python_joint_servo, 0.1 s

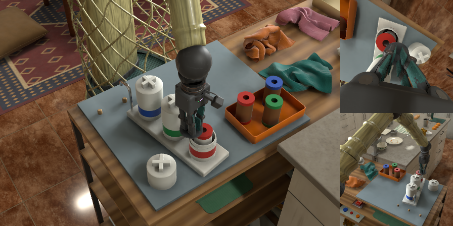R joints 117 20 -21 77 16 -40 -30, 778 -618 974, -1 0 -100, -16 -99 0, 13. Torso joints 818. Camera 1243 -1318 1940, -41 53 -74, 81 59 -2
arm.servo_j([2.040, 0.347, -0.373, 1.347, 0.275, -0.698, -0.522])
arm.gripper.move(0.013)
torso.move(0.818)

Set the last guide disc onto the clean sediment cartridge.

arm.servo_j([2.029, 0.313, -0.358, 1.335, 0.285, -0.705, -0.492])
arm.gripper.move(0.007)
